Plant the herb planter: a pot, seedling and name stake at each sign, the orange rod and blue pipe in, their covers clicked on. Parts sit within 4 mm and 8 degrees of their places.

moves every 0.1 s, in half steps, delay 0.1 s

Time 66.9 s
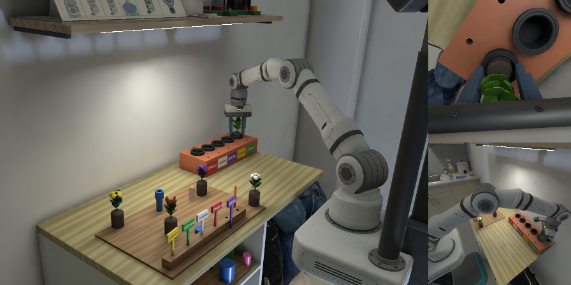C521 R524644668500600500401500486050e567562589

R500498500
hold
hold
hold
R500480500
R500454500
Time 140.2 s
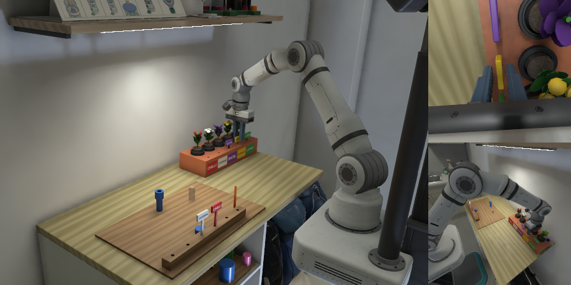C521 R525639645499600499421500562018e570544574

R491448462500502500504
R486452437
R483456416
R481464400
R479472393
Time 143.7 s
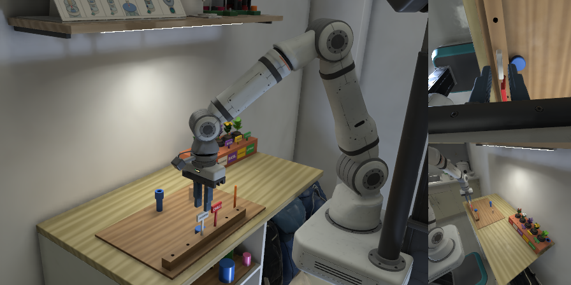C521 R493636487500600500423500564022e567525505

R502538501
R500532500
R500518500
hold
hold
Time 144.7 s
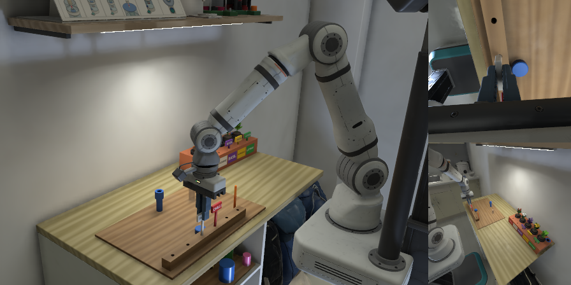C521 R494643487499600500423499564007e564527505

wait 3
R500480500
R500460500
R499448502
R500448506
R499458523
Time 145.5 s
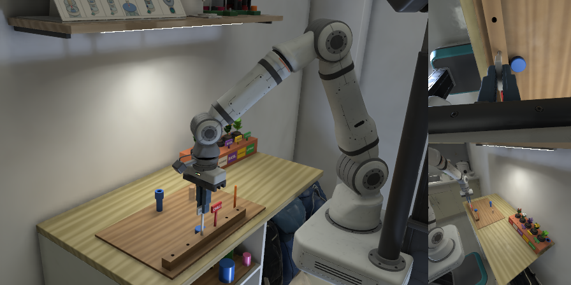C521 R494636487499600500423499564007e568525506

R504468545
R508476574
R508476595
R510478607501498498500
R509482609
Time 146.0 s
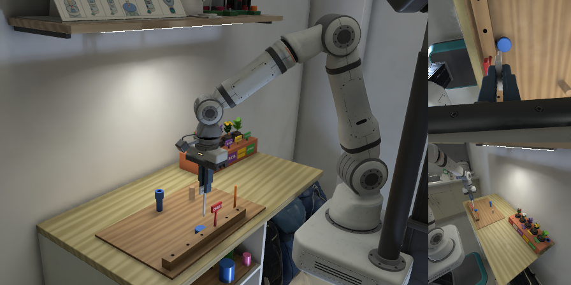C521 R495627504499600499423499564007e575522513

R509486609
R510486611
R512486612
R510488611
R508490611
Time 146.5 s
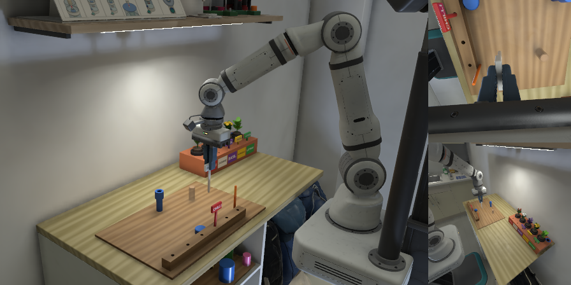C521 R497623533499600499423500564007e578521521

R508490612
R510490613
R510492611
R510492611500498500500
R508492611
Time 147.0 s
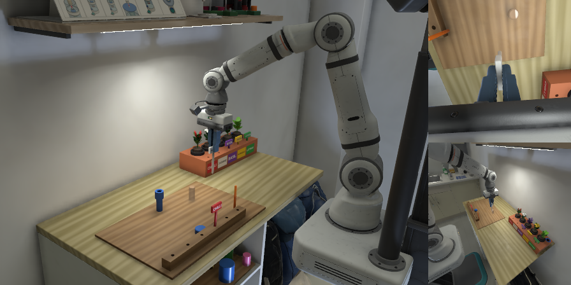C521 R500621562499600500423500563007e576523530

R508492611
R510492611
R510494611
R510496611
R508498611
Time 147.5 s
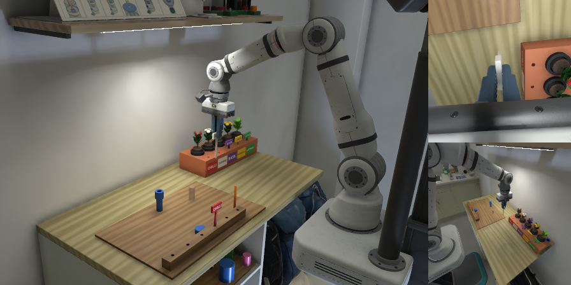C521 R502619588499600499422500563007e573526540

R509498609
R508502602
R509506587
R506510562
R504512538
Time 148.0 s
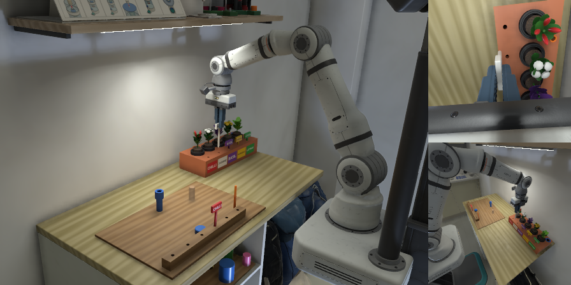C521 R504619617499600499422500563007e567534556

R502508518
hold
hold
hold
hold
R500514500500498500500
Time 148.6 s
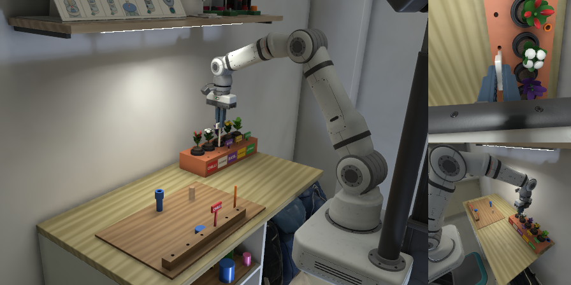C521 R505621620499600500422499563007e567535557

R500528500
R500532500
R500526500
R501520498
R500520500
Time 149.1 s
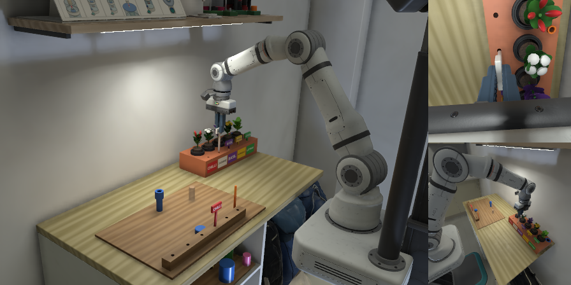C521 R505627620499600500422500562007e565537559

R500528500
R500540500
R500550500
R501554498
R501548498
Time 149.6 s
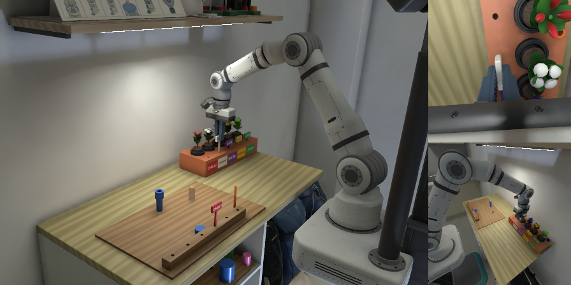C521 R505637621499600500422500562007e563539561

R501536498
R500518500
hold
hold
R502500501500500500511
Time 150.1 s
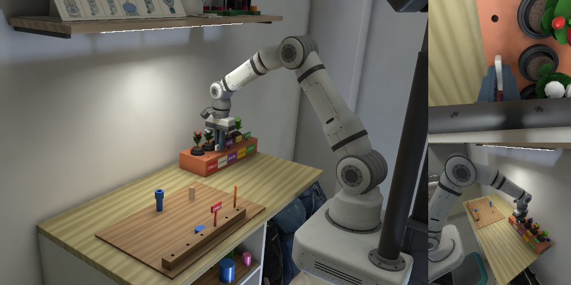C521 R505643620499600500422500562007e562541562

hold
hold
R500498500
hold
hold
hold
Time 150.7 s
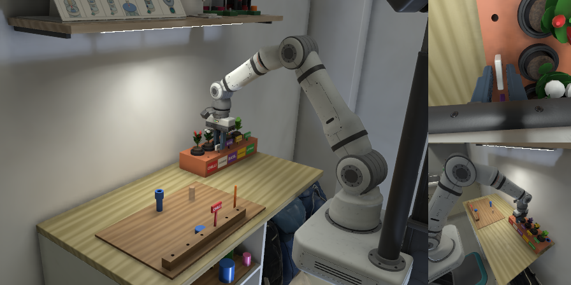C521 R505643621499600500422500562018e562541562

R499480497
R498460493
R500446478
R501444464500500500504
R498448444
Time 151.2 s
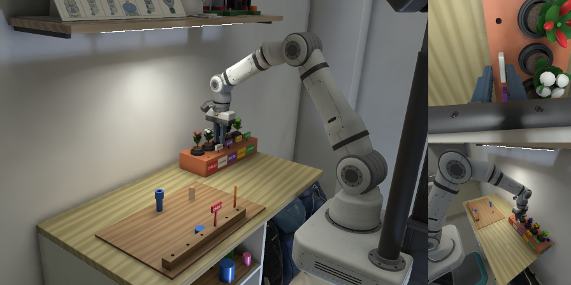C521 R505634617499600500422499562018e565536558

R497454424
R498464405
R499472392500498500500
R497480385
R498486383
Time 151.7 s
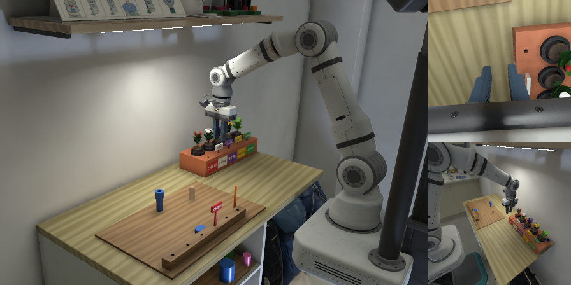C521 R504625595499600500421499562022e570529545

R497492385
R498496383
R498500383498498499500
R497502385
R497504385
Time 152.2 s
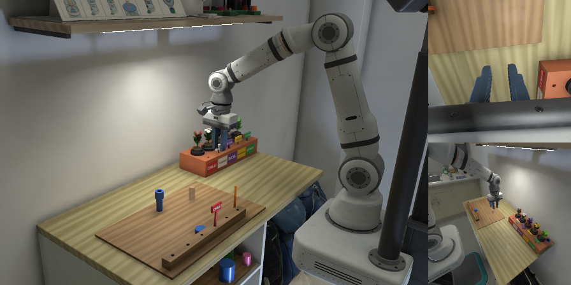C521 R504624561499600500421499561022e578522528

R498506383
R498506383500498500500
R497508385
R497510385
R497512385
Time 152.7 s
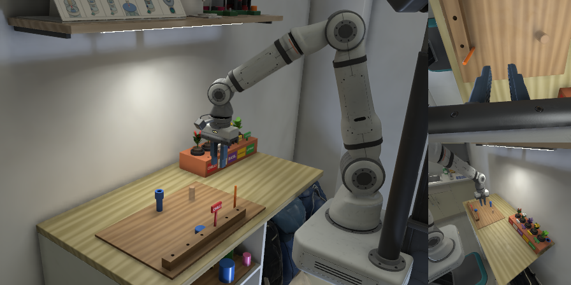C521 R503626531500600501420499560022e581520519

R496514385497498501500
R497518387
R498524396
R498528411
R498530439
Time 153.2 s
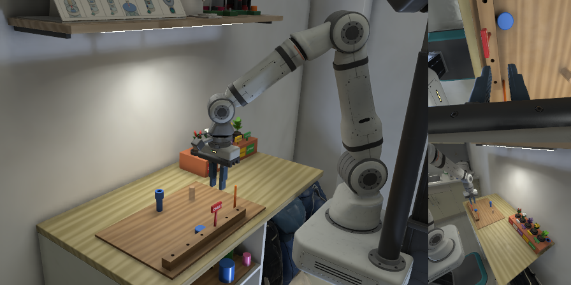C521 R503632504500600500420500559022e579521512

R496528466
R499516487
R500506496
hold
hold
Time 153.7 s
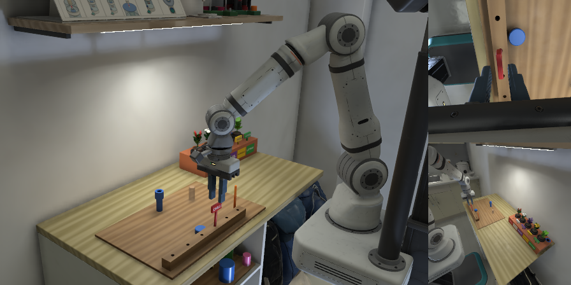C521 R503636499499600499420500560022e576521511

R499516502
R499532502
R499538502
R499532502
R500518500
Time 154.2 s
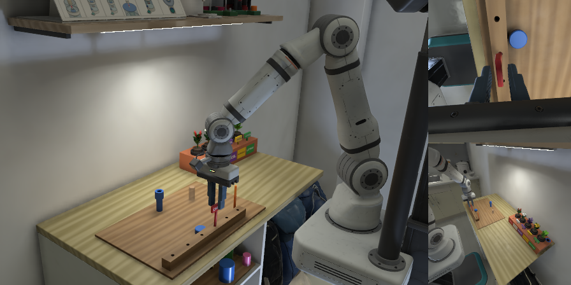C521 R502642499499600499420500559022e572523510

hold
hold
R500498500500500500484
hold
hold
hold
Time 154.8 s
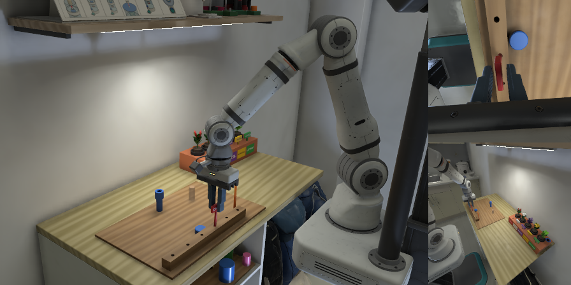C521 R503643499499600499420500560010e571523510

hold
hold
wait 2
R500480500
R500460500
R499444502
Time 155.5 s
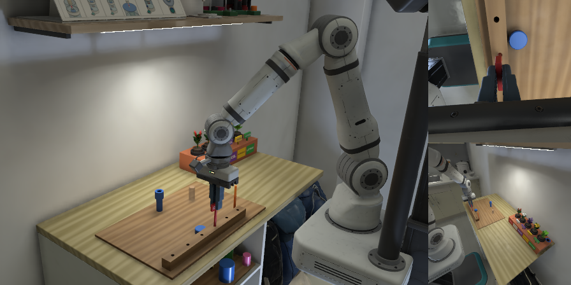C521 R502639499499600499420500559007e574522510

R499442504
R497452518
R497464535
R496474565503500499500
R494476588
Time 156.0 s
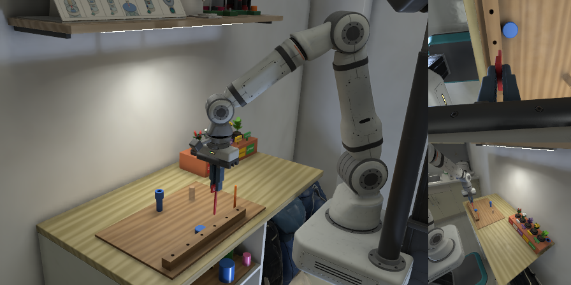C521 R502628507500600500420500559007e580520513

R492478604
R492480609
R493484611501502498500
R493484611
R491488610
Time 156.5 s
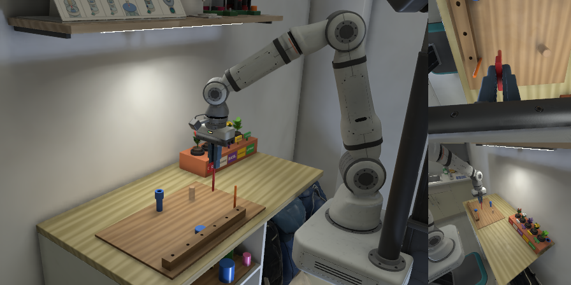C521 R500623535500600500420500560007e580520520

R491488610
R491490610503500499500
R493490611
R491490610
R493490611503502499500
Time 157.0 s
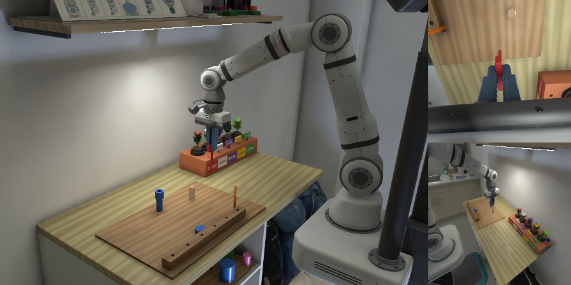C521 R498620561501600500420500560007e575522527

R493492611
R491494610
R491496610
R492498609503500499500
R493502600
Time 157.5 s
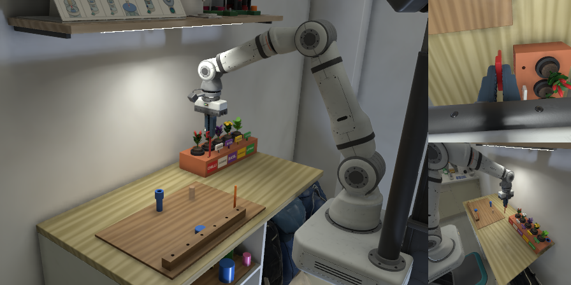C521 R496618592502600501421500561007e567529543

R494506588
R497510563502502501500
R498514538
R498510516502500501500
hold
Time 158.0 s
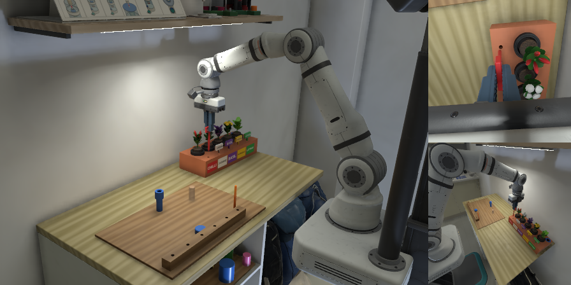C521 R494621607502600502421500561007e562534551

hold
hold
hold
R500514500
R500528500499500502500
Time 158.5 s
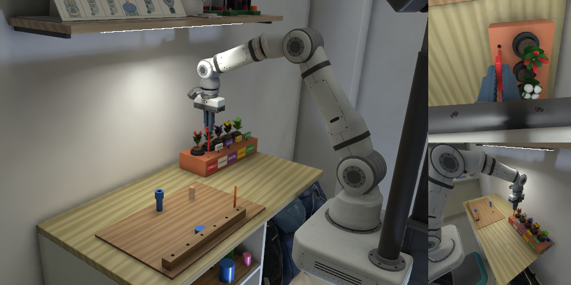C521 R494622607502600503421500561007e562534551

R500532500
R500524500
R500520500
R500520500
R500530500
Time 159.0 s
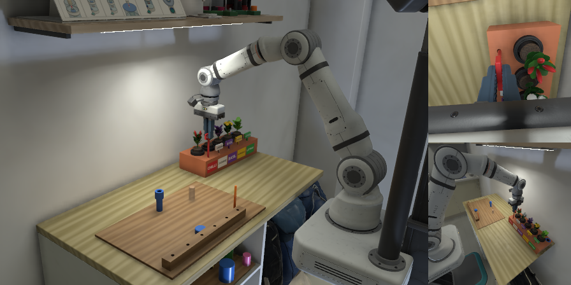C521 R494629607501600502421499561007e561536553

R500540500
R501550498
R501554498
R500546500
R502534501
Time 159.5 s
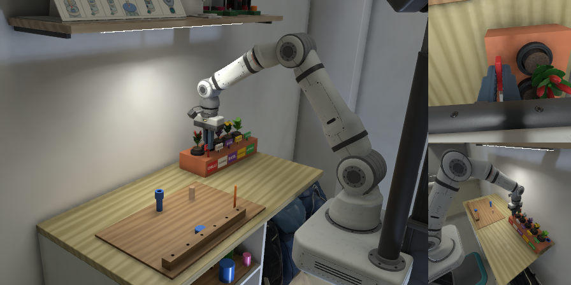C521 R494641607501600502421499561007e558539555

R502518501
hold
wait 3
R500500500500500500511
hold
hold
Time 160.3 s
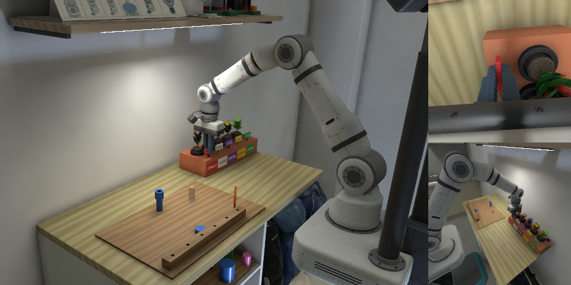C521 R494643607501600502421499561010e557540556

hold
hold
hold
hold
hold
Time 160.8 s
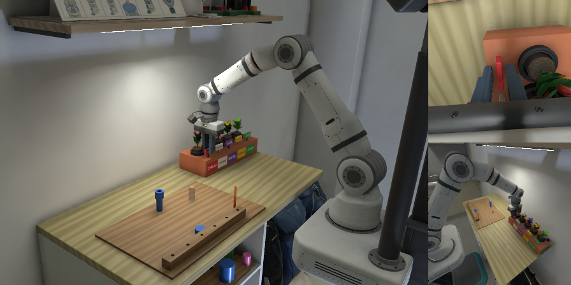C521 R494643607501600502421499561018e557540556

R500480500
R501464498
R504460491500498500500
R507470477498496499503
R512476453498486499500
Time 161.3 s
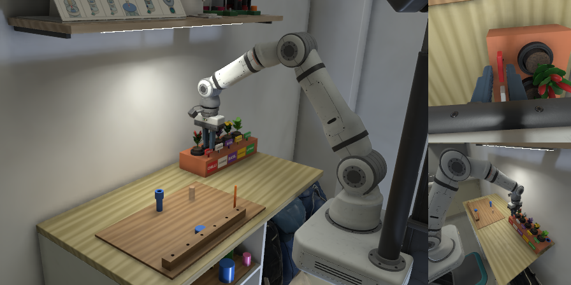C521 R495636605501600502420499560018e560537553

R520480426500476500500
R528484406500468500500
R532486396499464502500
R531490394497464501500
R531492392498464499500
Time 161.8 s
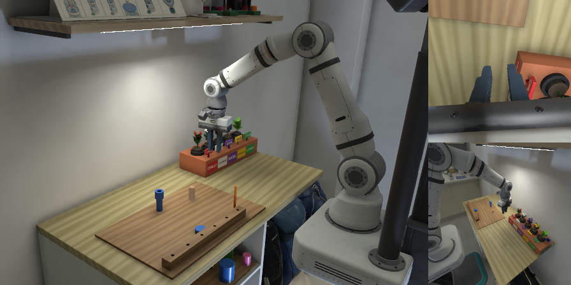C521 R502632582499600502407499536021e569527539

R531494392498464499500
R531496392498462499500
R531496392498462499500
R531498392498464499500
R531500392498464499500
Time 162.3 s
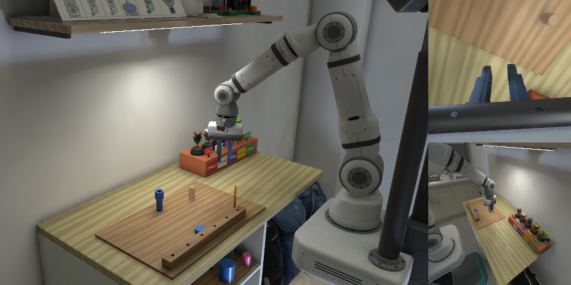C521 R510632554499600501400499504021e581520525

R531502394498464499500
R529508404498466499500
R524512417497472501500
R517516440498480499500
R510516463498490499500
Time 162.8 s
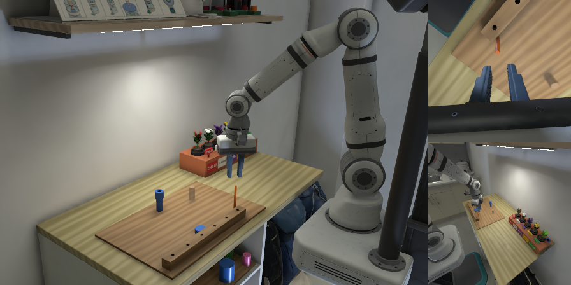C521 R517634532499600501402499478021e588518519

R504512484498496499500
hold
hold
hold
R500516500
R500532500
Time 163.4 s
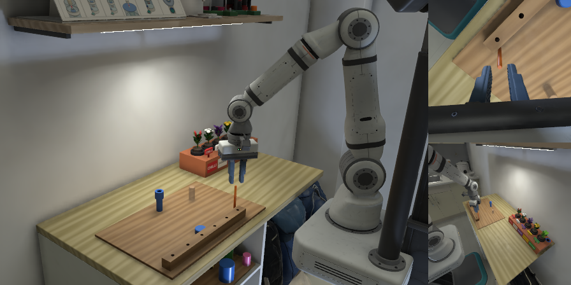C521 R517636529499600500403499475021e587518518

R500538500
R500532500
R502518501
hold
hold
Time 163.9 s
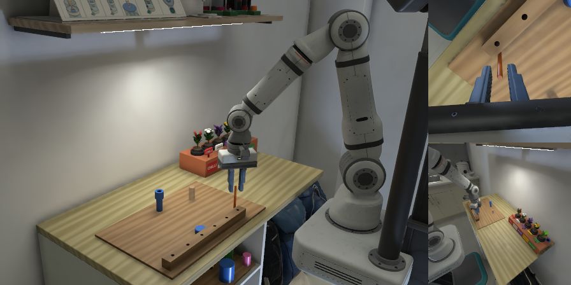C521 R517643529499600500403499475021e583520519

R500498500500500500479
hold
hold
hold
hold
hold
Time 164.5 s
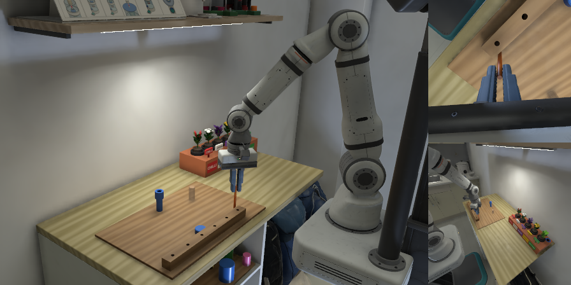C521 R517643529499600500403499475007e583520519

hold
hold
R498488506
R492476514
R481468538500496500500
R466468560500490500500
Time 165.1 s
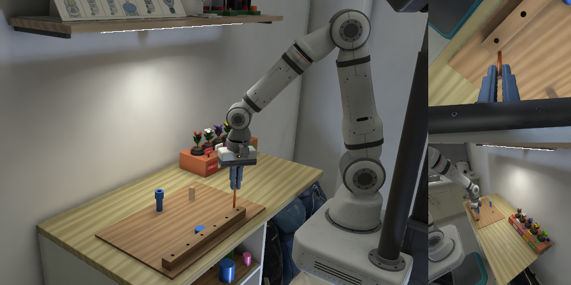C521 R517641530499600500403499475006e584519519

R447468576500486500500
R433468583500484500500
R424470584500482500500
R419474582502482501500
R416476577502482501500
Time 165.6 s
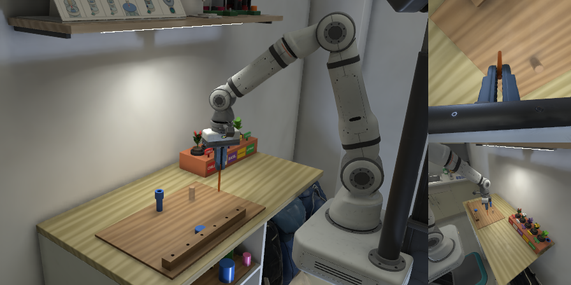C521 R503632549500600499407499463006e576522526

R416478577502482501500
R419478576500482500500
R424480574500482500500
R439484562502486501500
R454488551502490501500
